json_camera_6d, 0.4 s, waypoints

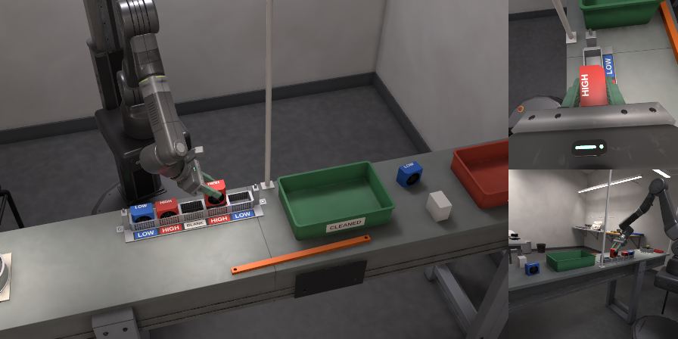R -117 57 1755, 67 40 63, 25 67 -70, 39. Base. Camera 2097, -1 -72 -69
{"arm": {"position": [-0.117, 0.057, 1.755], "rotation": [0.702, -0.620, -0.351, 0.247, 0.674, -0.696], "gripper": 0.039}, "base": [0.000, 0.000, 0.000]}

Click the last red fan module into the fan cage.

{"arm": {"position": [-0.117, 0.075, 1.771], "rotation": [0.700, -0.627, -0.342, 0.254, 0.667, -0.701], "gripper": 0.000}, "base": [0.000, 0.000, 0.000]}
